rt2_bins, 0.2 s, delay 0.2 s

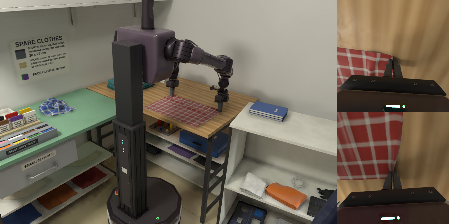R 561 -222 813, -6 0 -100, 100 0 -6, 4. L 568 213 813, -6 0 -100, 100 0 -6, 3. Base. Camera -1088 -1038 1661, 71 55 -43, 62 -78 2

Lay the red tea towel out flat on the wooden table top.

0 122 128 143 130 120 128 241 122 128 143 126 122 128 242 128 128 128
